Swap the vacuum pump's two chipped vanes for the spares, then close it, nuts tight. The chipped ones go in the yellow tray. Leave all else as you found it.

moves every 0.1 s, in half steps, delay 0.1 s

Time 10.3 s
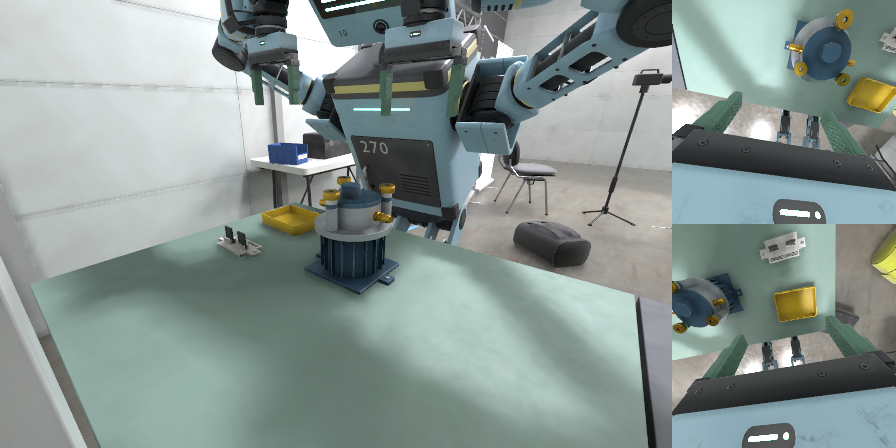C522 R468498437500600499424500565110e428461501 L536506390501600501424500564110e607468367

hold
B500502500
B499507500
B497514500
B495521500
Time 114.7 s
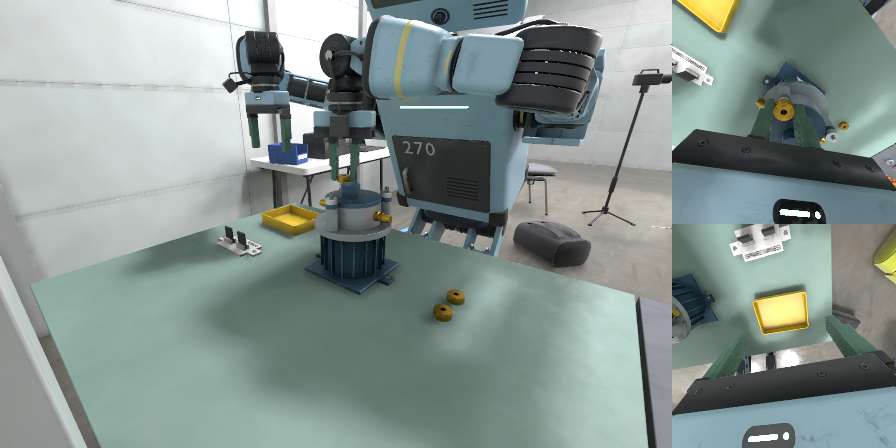C522 R460524447500600499424500565110e446482522 L505537404500600499600500490028e570490363

L501500498502386501500
L501500498501388498500e503494499
L501500498501388498500
L503500499500388500500e502486501
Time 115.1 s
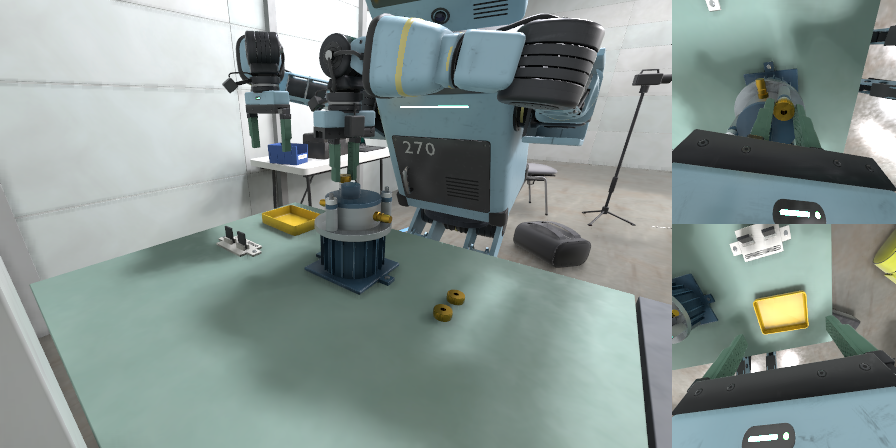C522 R460524447500600499424500565110e446482522 L505537404500600500574500567028e570489363

L503500499500388500500
L503500499503388499500
L503500499503388499500e503492499
L502500501503388499500
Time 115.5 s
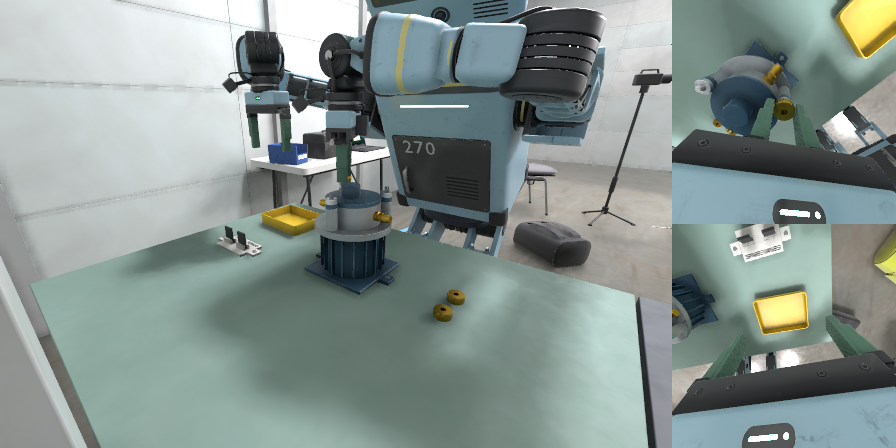C522 R460524447500600499424500565110e446482522 L505537404500600500500500600028e570486363

L502500501503388499500
L502500501502390501500e505486498
L502500501502390501500
L502500501502388501500
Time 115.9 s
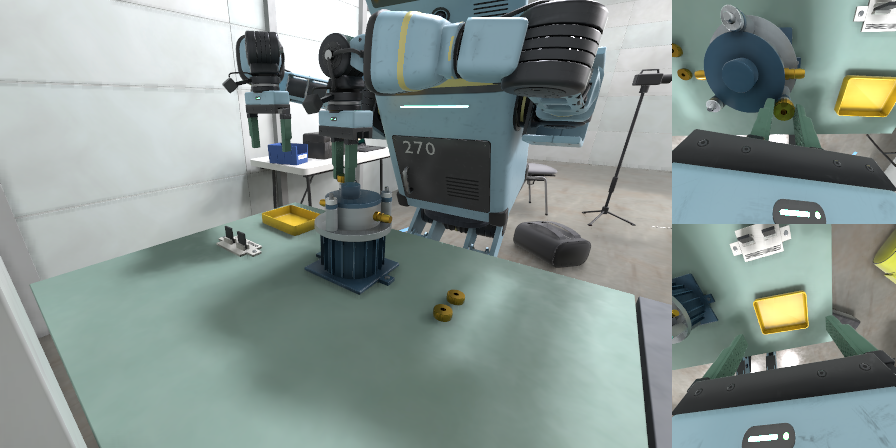C522 R460524447500600499424500565110e446482522 L505537404500600500426500568028e571484364

L502500501502388501500
L502498501502388501500e504482502
L502498501502394501500
L502498501502422501500
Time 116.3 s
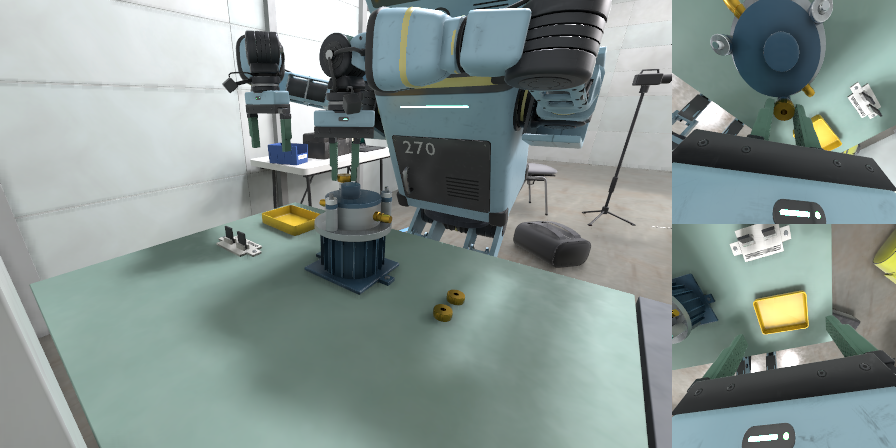C522 R460524447500600499424500565110e447482522 L505536404500600500400500491028e571481364

L500498500501452498500
L500496500501478498500
hold
hold
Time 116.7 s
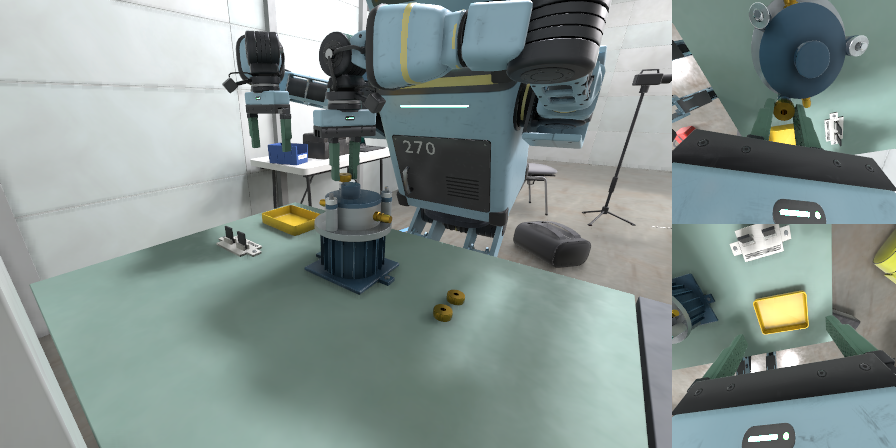C522 R460524447500600499424500565110e447482522 L505536404500600500408500461028e571480364

L500500500
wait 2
L502488501
L503476499
L510466494500504500500
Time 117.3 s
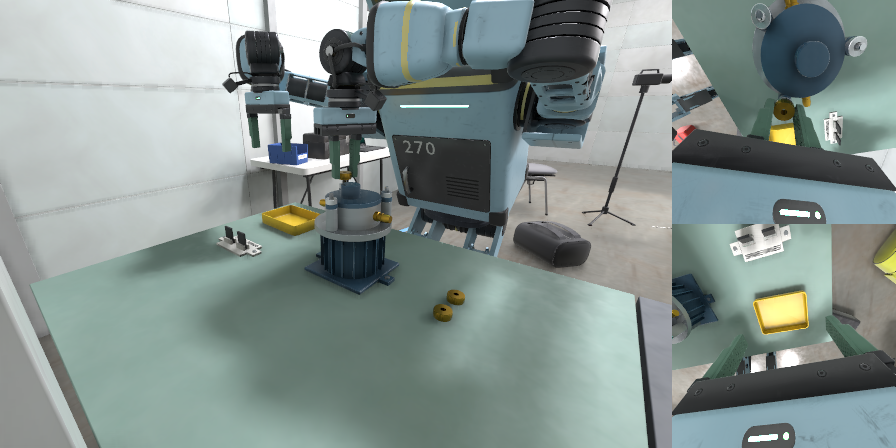C522 R460524447500600499424500565110e446482522 L506534404500600501408500461028e572479364

L520466487500510500500
L544474475500522500500e542484474
L568486462500536500500
L586494449500544500500
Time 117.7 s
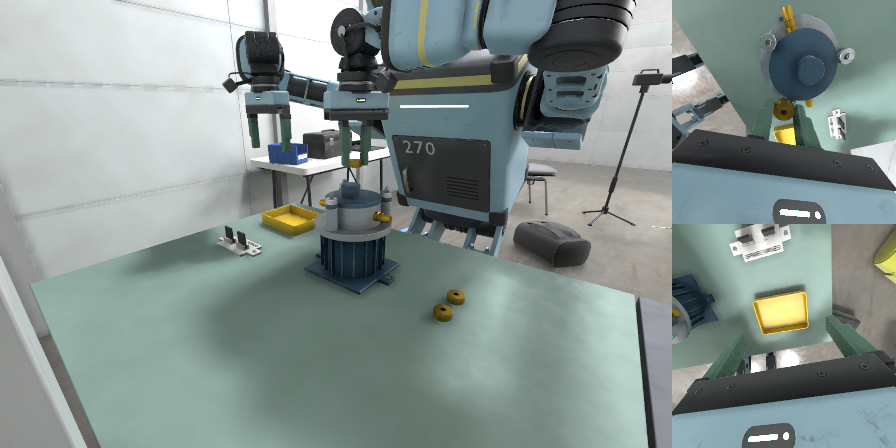C522 R460524447500600499424500565110e446482522 L515528399500600501403500477028e580477359

L595498445498548499500
L598502442498550499500
L598504444498552499500e605512461
L596506443501552498500
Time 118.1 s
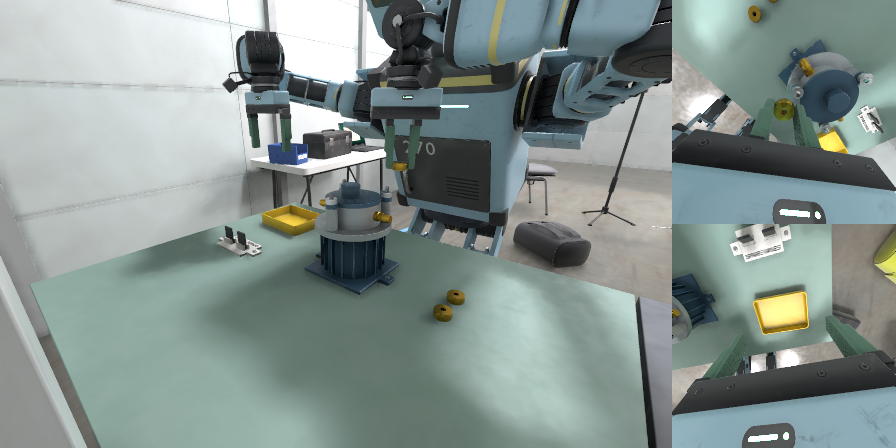C522 R460524447500600499424500565110e446482522 L535528387499600500401499513028e602480348

L592508445501550498500
L582522452499550497500
L567538460498550499500
L548558470498550499500
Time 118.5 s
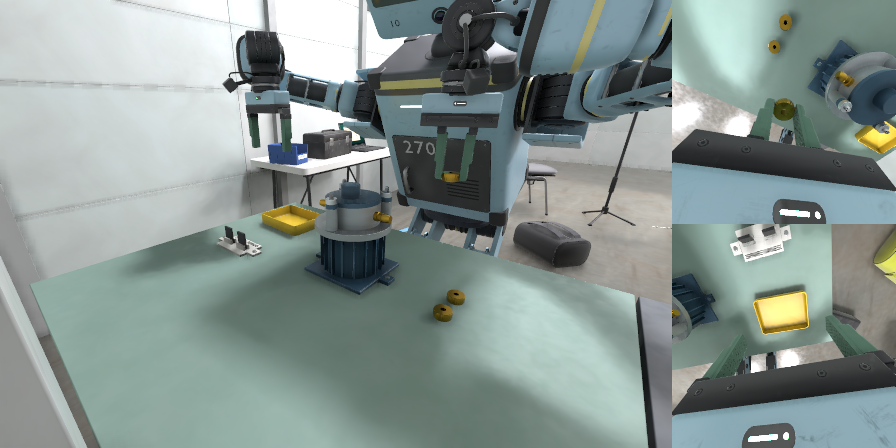C522 R461524447500600499424500565110e447482522 L553533377500600500413500549028e622487344

L532576480498550499500
L519594489500552500500e523548498
L509604496500550500500e512546499
L503606499500540500500e503548499
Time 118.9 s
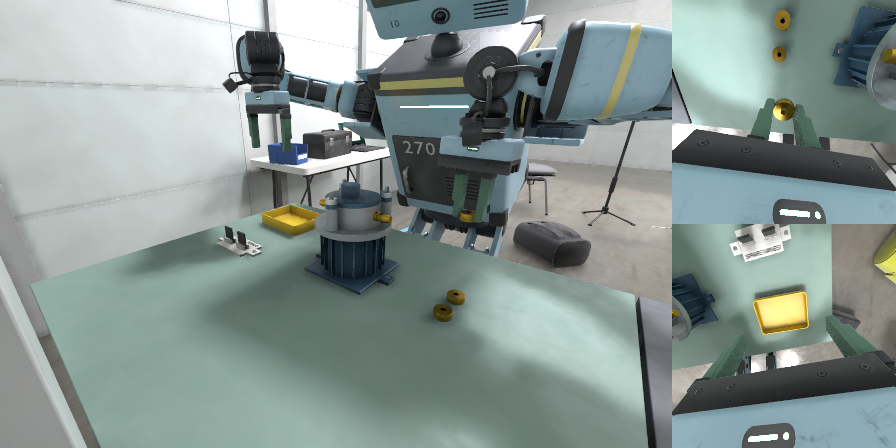C522 R460524447500600499424500565110e446482522 L558555374500600500440500580028e629497343

L500600500500530500500e500546500
L500590500500516500500e497540501
L498574499499506502500e499534502
L498554499
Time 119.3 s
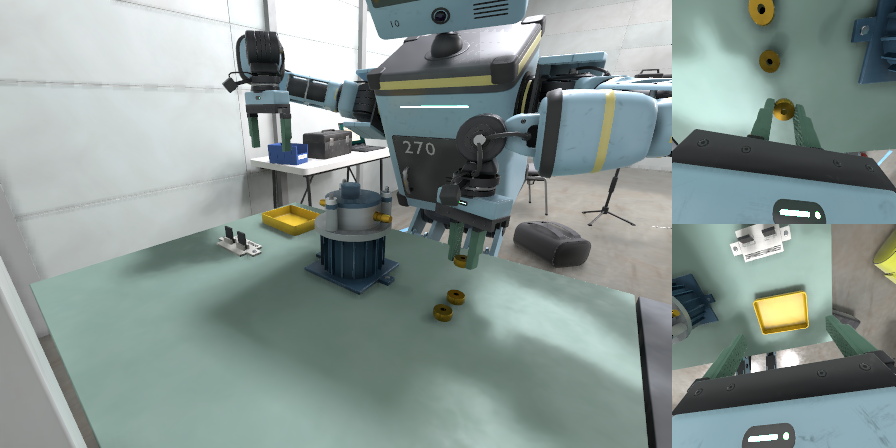C522 R460524447500600499424500565110e446482522 L559572374501600500449500586028e628506344

L500534500
L500524500
L500518500
L500510500
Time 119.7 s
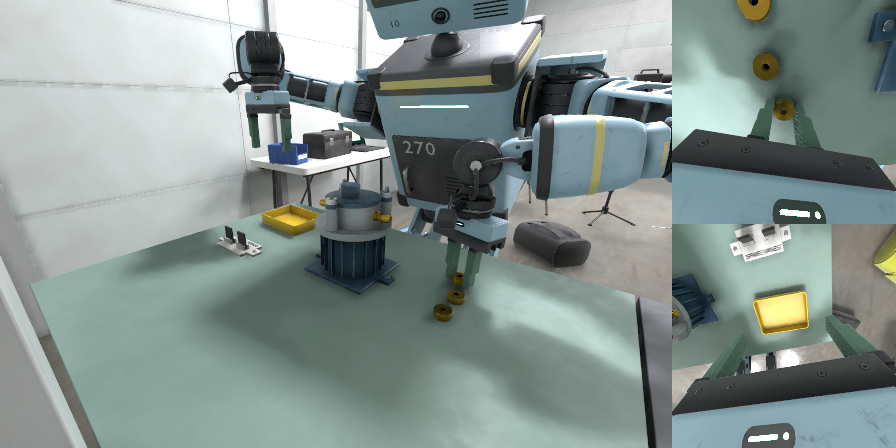C522 R460524447500600499424500565110e446482522 L559578374500600500449500586028e628509344

hold
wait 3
L500500500500500500510
hold
hold
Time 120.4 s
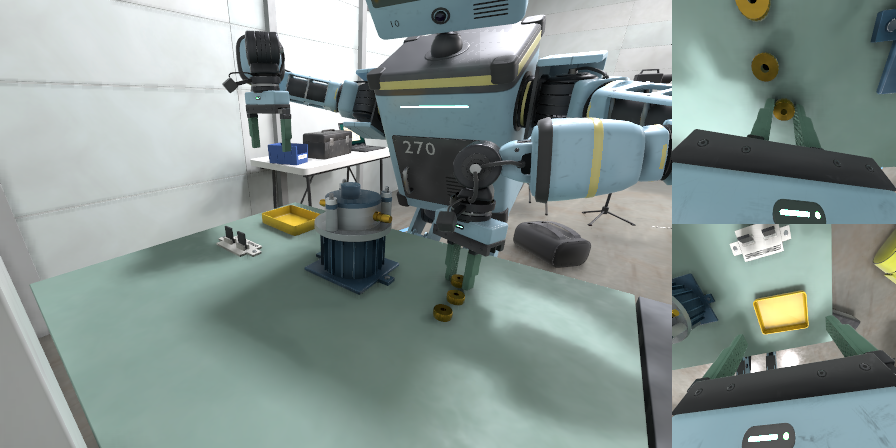C522 R460524447500600499424500565110e446482522 L559579374500600500449500586036e628509344

hold
L500494500
L500482500
L500462500
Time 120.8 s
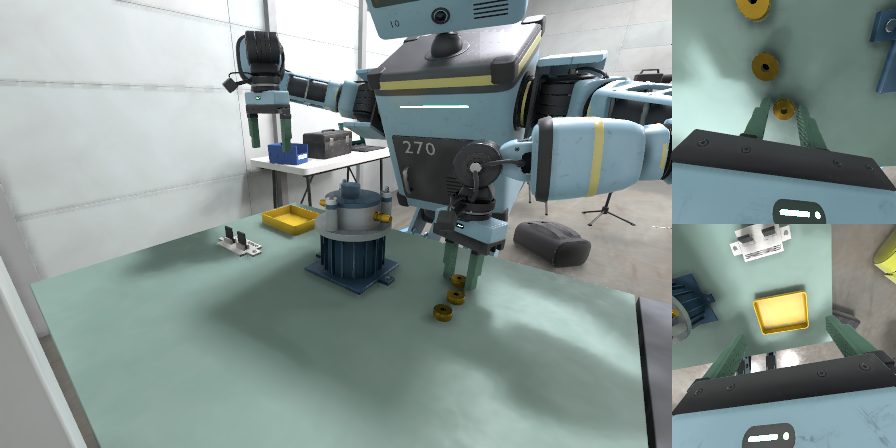C522 R460524447500600499424500565110e446482522 L558576374500600500449500586038e628509344

L500436500
L500414500500498500494
L502400501500494500500e503448499
L499394502501490498500e498440499
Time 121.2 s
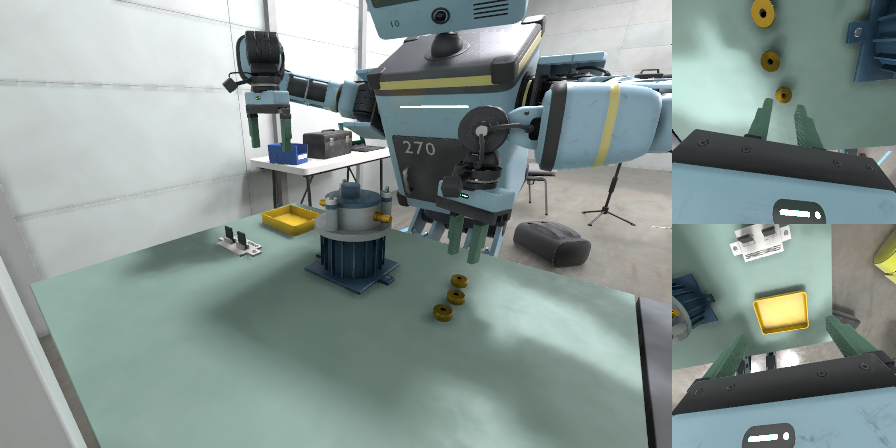C522 R460524447500600499424500565110e446482522 L558556374500600500447500585032e629501343

L496392503501486498500
L490400506501484498500
L479412510500484500500
L462430517500486500500
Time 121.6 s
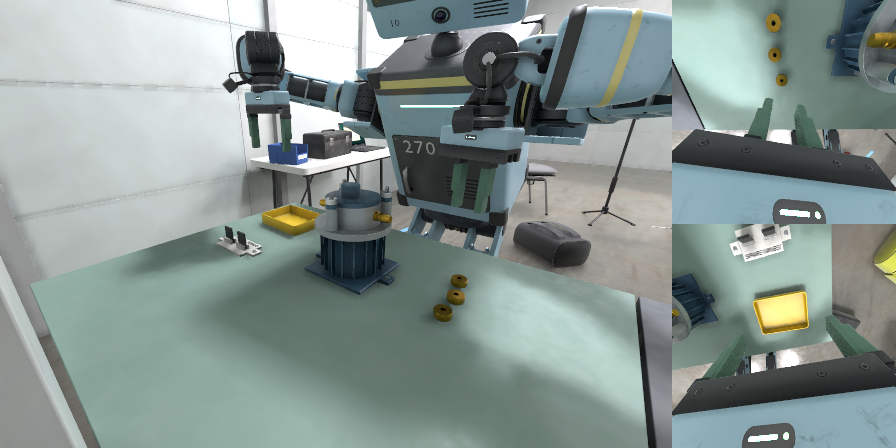C522 R461524447500600499424500565110e447482522 L555536375500600500437500578032e626490344

L445450524500486500500
L427468530500484500500
L412484537501484498500e405478515
L410496538500486500500e403478523
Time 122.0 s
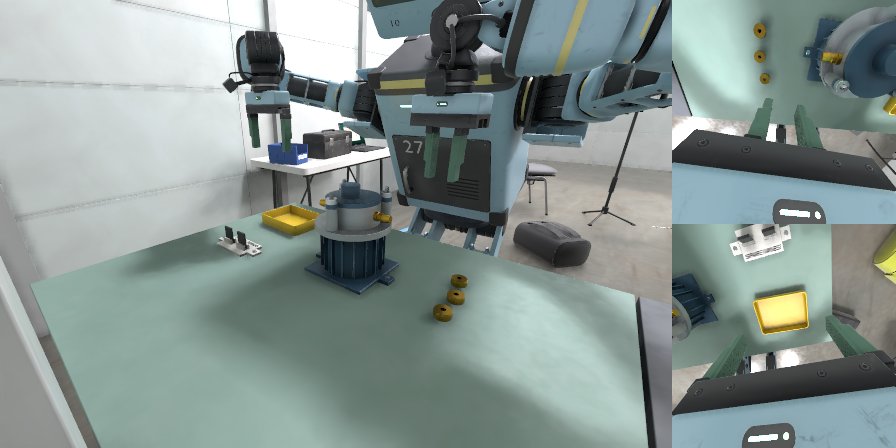C522 R460524447499600499424500565110e446482522 L538530382501600500429500570032e608484346

L415500536500486500500e414488524
L432502529500490500500
L454500520499494502500
L477502511499496502500
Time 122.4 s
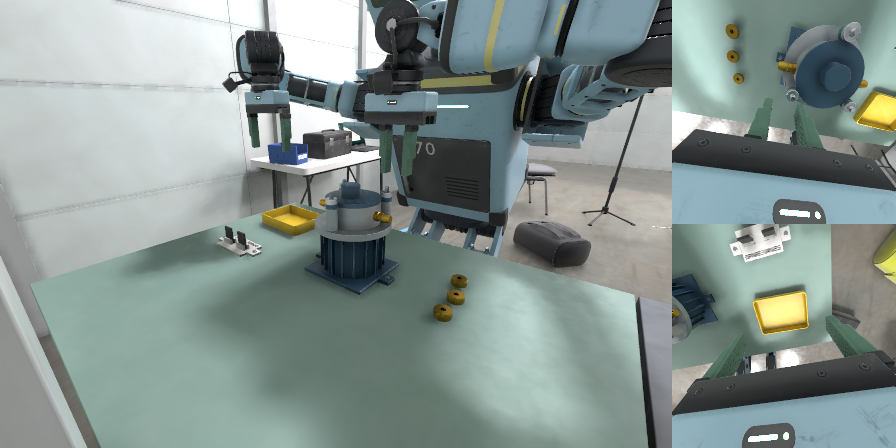C522 R460524447500600499424500565110e446482522 L525530388501600500424501565032e593482351

L491500504
hold
hold
hold
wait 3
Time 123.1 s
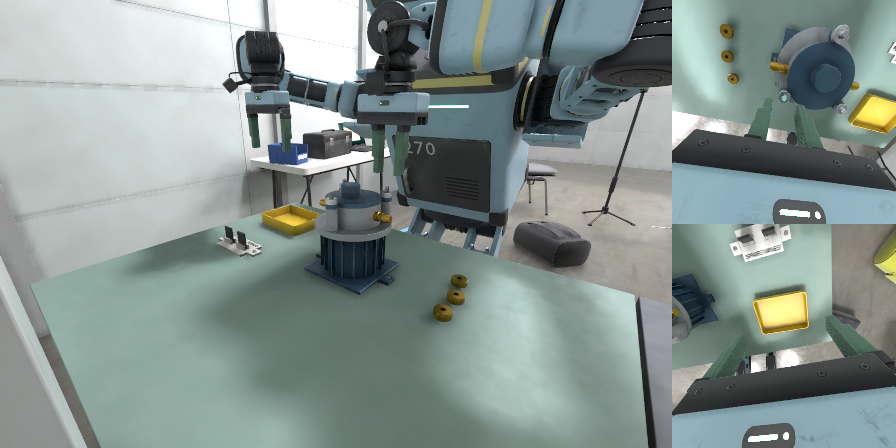C522 R460524447500600499424500565110e446482522 L525530388500600500424500565032e592482351

L500512500
L498524499502500501500
L499534497
L499538497
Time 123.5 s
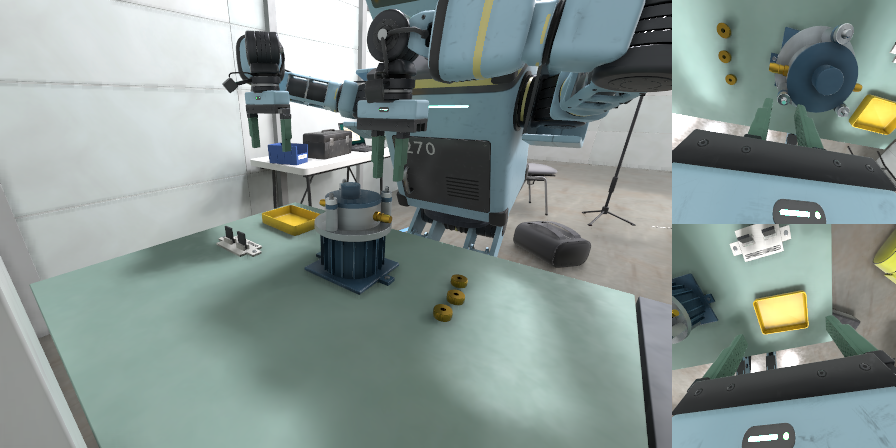C522 R460524447500600499424500565110e446482522 L525536388500600501424500565032e592485351

L500534500
L500526500
L500514500
hold
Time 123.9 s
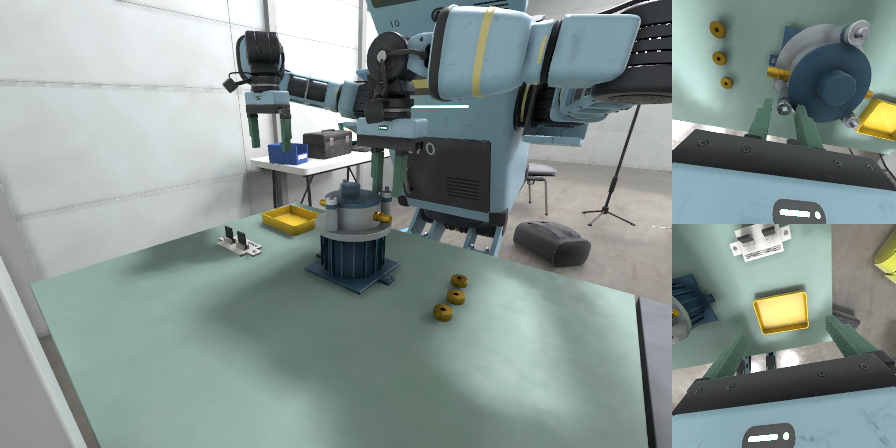C522 R460524447500600499424500565110e446482522 L525540388500600501424500565032e592488350

hold
L500500500500500500482
hold
hold
hold
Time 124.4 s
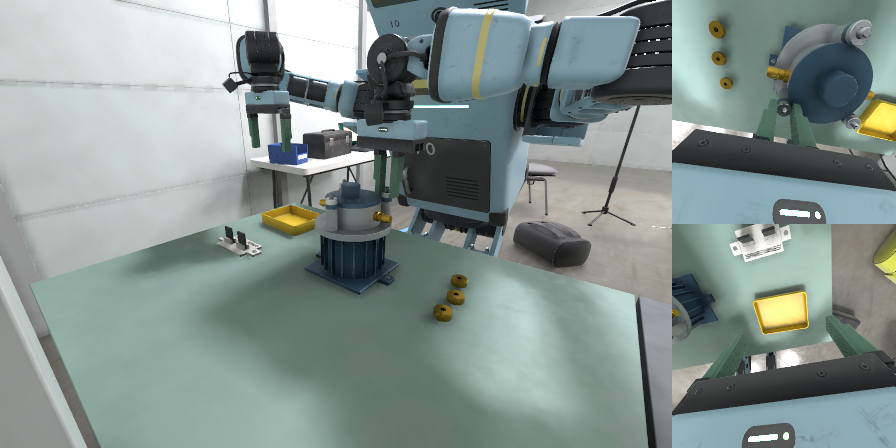C522 R460524447500600499424500565110e446482522 L525540388500600501424500565019e592488350

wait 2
L500488500
L500476500
L502462501
L508454502e505470503
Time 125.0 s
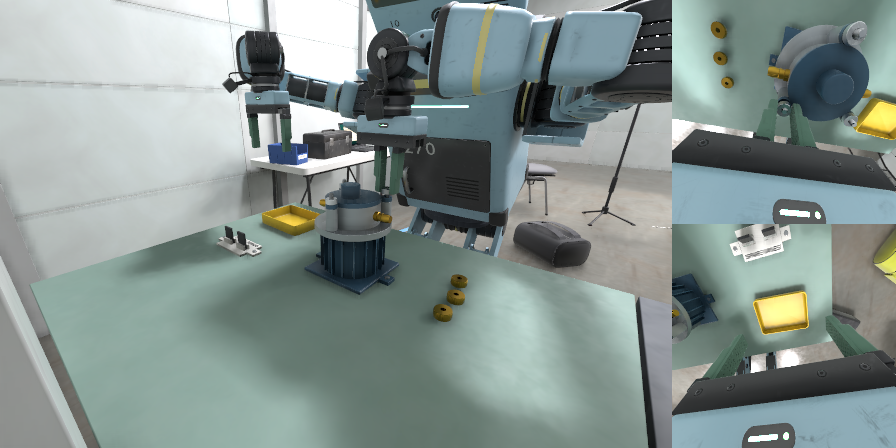C522 R460524447500600499424500565110e446482522 L525537388500600501424500565019e592486350

L521458499
L536470500
L564486498
L589496497
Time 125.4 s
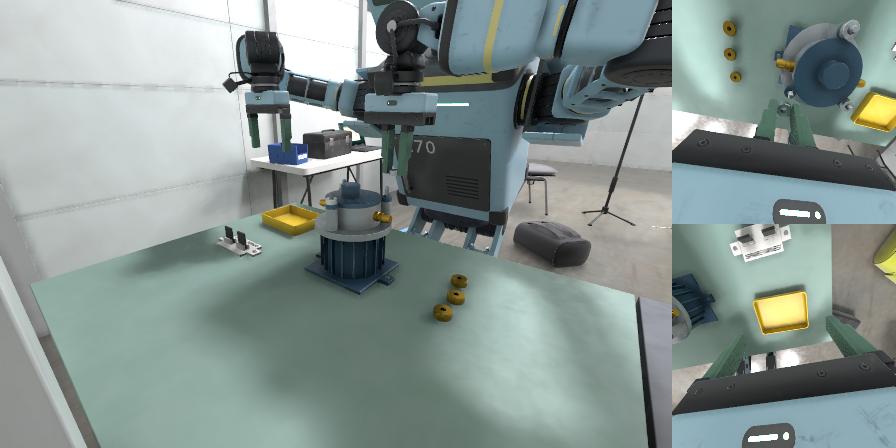C522 R460524447500600499424500565110e447482522 L530529388500600501424499565019e599482349

L599506498
L597516499
L583532499e578514487
L567548500
